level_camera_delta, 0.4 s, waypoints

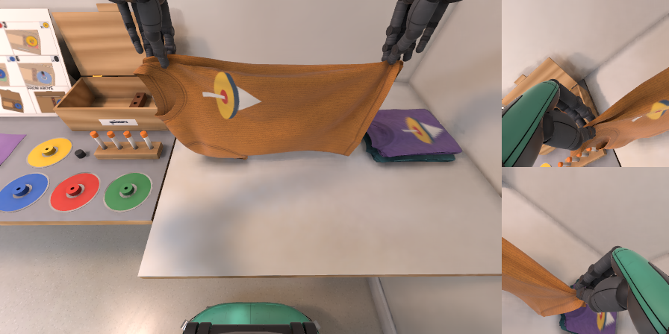R 251 181 388, 0 100 1, 0 -1 100, 0, tips 15 44 124, 22 51 126, 4 50 126, -12 47 122, -28 49 110. L -149 181 385, 0 100 2, 1 2 -100, 2, tips 13 -36 125, 22 -53 126, 3 -52 126, -13 -48 122, -27 -49 109. Base. Head 0 45. Camera 476, 0 79 61, 100 0 0

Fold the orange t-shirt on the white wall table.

R500508490499500500500t505534479i497479490m500488493r500500500l500501500 L500507492498500500498t503480492i499510496m501507496r500500500l500499500 B500500500 E499500
